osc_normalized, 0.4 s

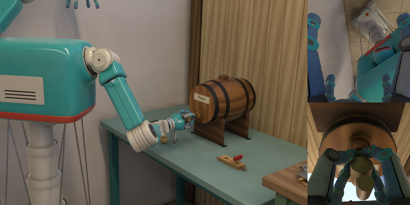R 376 -575 135, 77 -64 5, 43 57 70, 17, tips 0 -11 122, 13 0 122, 0 19 123, -16 0 122. L 350 -57 641, 0 0 -100, 0 -100 0, 126, tips 0 73 123, 73 0 123, 0 -73 123, -73 0 123. Base. Camera -1355 -784 705, 94 21 -28, 22 -97 1

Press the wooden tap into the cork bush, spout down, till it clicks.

[0.047, -0.040, 0.000, 0.000, 0.000, 0.000, 0.97, 0.000, 0.028, -0.034, -0.028, -0.003, -0.050, 0.000, -0.025, -0.059, 0.028, -0.003, -0.056, 0.000, 0.000, 0.000, 0.000, 0.000, 0.000, -1.00, 0.000, 0.000, 0.000, 0.000, 0.000, 0.000, 0.000, 0.000, 0.000, 0.000, 0.000, 0.000, 0.000, 0.000, 0.000]
